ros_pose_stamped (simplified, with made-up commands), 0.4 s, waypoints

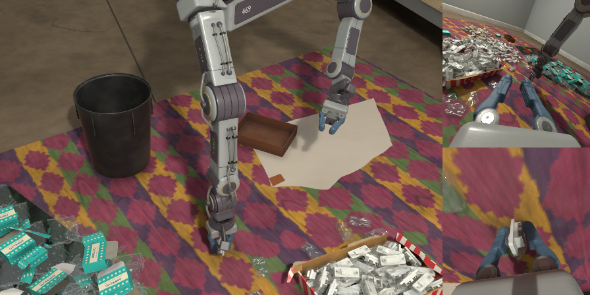R 214 -325 38, 0 0 -100, -49 -87 0, 22. L 290 46 277, 29 -95 -13, -95 -30 9, 14. Base. Camera 782 -1037 1090, -50 61 -61, 76 64 2
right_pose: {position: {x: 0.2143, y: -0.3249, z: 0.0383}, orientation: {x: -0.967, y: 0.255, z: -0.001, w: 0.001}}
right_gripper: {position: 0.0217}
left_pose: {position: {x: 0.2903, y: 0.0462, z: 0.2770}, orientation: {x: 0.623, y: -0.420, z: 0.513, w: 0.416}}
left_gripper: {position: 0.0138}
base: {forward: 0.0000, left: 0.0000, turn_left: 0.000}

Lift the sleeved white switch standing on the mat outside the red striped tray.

right_pose: {position: {x: 0.2252, y: -0.2937, z: 0.1267}, orientation: {x: -0.988, y: 0.148, z: -0.031, w: 0.030}}
right_gripper: {position: 0.0003}
left_pose: {position: {x: 0.2906, y: 0.0459, z: 0.2771}, orientation: {x: 0.622, y: -0.420, z: 0.513, w: 0.416}}
base: {forward: -0.0001, left: 0.0000, turn_left: 0.000}
